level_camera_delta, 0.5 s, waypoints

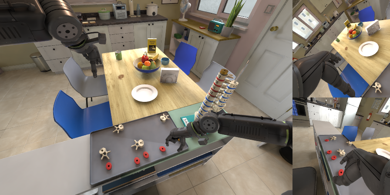R 125 539 226, -18 91 -38, -87 4 49, 25, tips 12 13 104, 13 66 105, 5 36 62, -9 34 55, -18 33 50. L -189 228 399, 0 100 0, 14 0 -99, 81, tips 13 10 103, 18 -89 104, 3 -90 105, -11 -90 102, -24 -88 86. Base. Head -8 44. Camera 663, 0 70 72, 100 0 0

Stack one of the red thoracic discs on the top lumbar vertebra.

R326561504499436505501t500500500i500500500m500500500r500500500l500500500 L499500500500500500500 B500500500 E500500
